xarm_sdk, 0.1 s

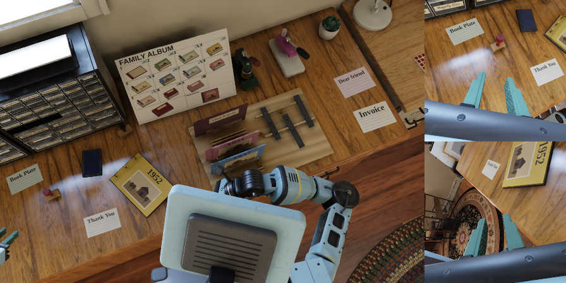R 408 4 152, -5 85 -53, 74 -32 -59, 26. L 434 622 195, 55 -27 -79, -43 -90 1, 32. Base. Camera 188 5 1435, 32 -7 -95, -21 -98 0
right.set_servo_cartesian([408.5, 4.2, 151.6, -132.0, -37.8, 32.3])
right.set_gripper_position(200)
left.set_servo_cartesian([433.8, 621.6, 194.6, 179.6, -37.8, -25.1])
left.set_gripper_position(247)
base.move(0.0, 0.0, 0.0)

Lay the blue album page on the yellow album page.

right.set_servo_cartesian([413.9, -9.2, 153.6, -132.5, -38.9, 33.6])
left.set_servo_cartesian([433.9, 621.4, 194.5, 179.6, -37.8, -25.1])
base.move(0.0, -0.2, 0.0)
